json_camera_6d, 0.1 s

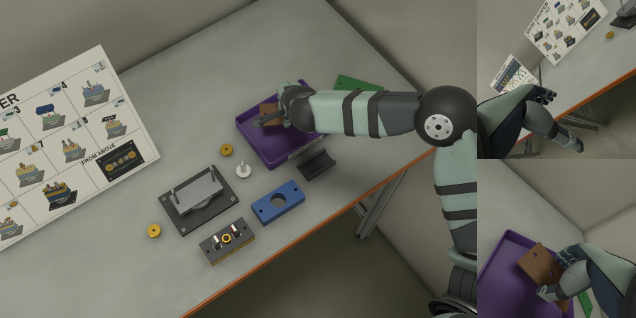R 105 -108 1124, 5 45 89, -9 -89 45, 53, tips 13 6 105, 18 72 105, 3 72 106, -11 72 102. L -236 410 778, 5 45 89, 76 57 -32, 81, tips 13 10 103, 18 -89 104, 3 -89 105, -11 -90 102. Base. Camera 1039, -5 -45 -89
{"right": {"position": [0.105, -0.108, 1.124], "rotation": [-0.995, 0.098, 0.001, -0.087, -0.889, 0.449], "gripper": 0.053, "thumb": [0.013, 0.006, 0.105], "index": [0.018, 0.072, 0.105], "middle": [0.003, 0.072, 0.106], "ring": [-0.011, 0.072, 0.102]}, "left": {"position": [-0.236, 0.410, 0.778], "rotation": [0.652, -0.692, 0.311, 0.757, 0.568, -0.324], "gripper": 0.081, "thumb": [0.013, 0.010, 0.103], "index": [0.018, -0.089, 0.104], "middle": [0.003, -0.089, 0.105], "ring": [-0.011, -0.090, 0.102]}, "base": [0.000, 0.000, 0.000]}

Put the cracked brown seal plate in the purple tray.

{"right": {"position": [0.109, -0.106, 1.133], "rotation": [-0.996, 0.091, 0.006, -0.078, -0.890, 0.450], "gripper": 0.039, "thumb": [0.012, 0.021, 0.104], "index": [0.018, 0.064, 0.105], "middle": [0.003, 0.067, 0.105], "ring": [-0.010, 0.071, 0.102]}, "left": {"position": [-0.237, 0.410, 0.778], "rotation": [0.652, -0.692, 0.311, 0.757, 0.568, -0.324], "gripper": 0.081, "thumb": [0.013, 0.010, 0.103], "index": [0.018, -0.089, 0.104], "middle": [0.003, -0.089, 0.105], "ring": [-0.011, -0.090, 0.102]}, "base": [0.000, 0.000, 0.000]}
